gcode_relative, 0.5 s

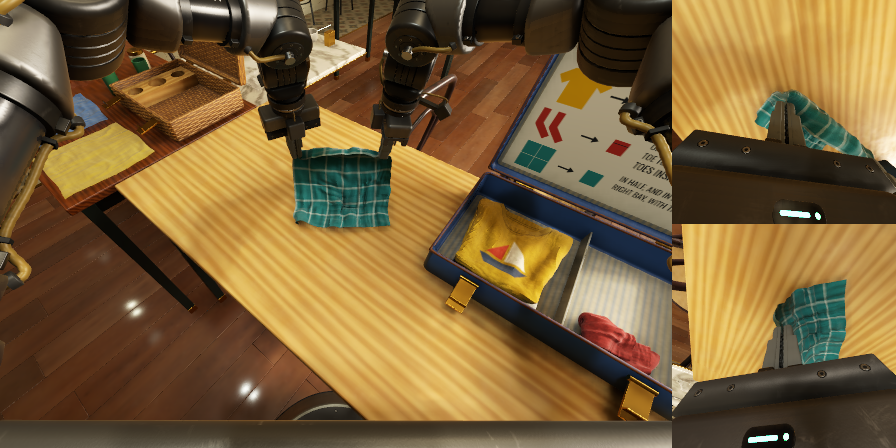R 655 -108 141, 14 7 -99, -99 -1 -14, 2. L 656 92 141, 14 0 -99, 38 -92 5, 2. Base. Head 0 52. Camera 126 0 554, 61 0 -79, 0 -100 0

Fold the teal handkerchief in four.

T1 G91 G1 X19.6 Y-0.2 Z-18.4 A0.0 B-1.6 C0.0 S0.0
T2 G91 G1 X20.3 Y-0.4 Z-18.1 A0.0 B-1.7 C0.1 S3.0
